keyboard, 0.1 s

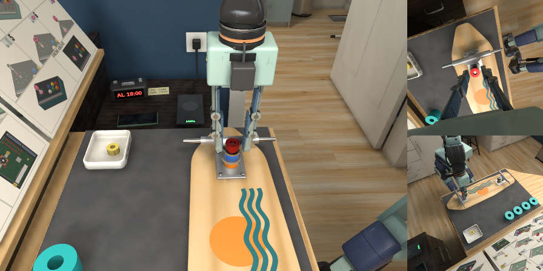R 53 361 427, 0 100 0, 100 0 1, 35. Base. Camera 466, 0 64 77, 100 0 0

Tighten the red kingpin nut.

> q11
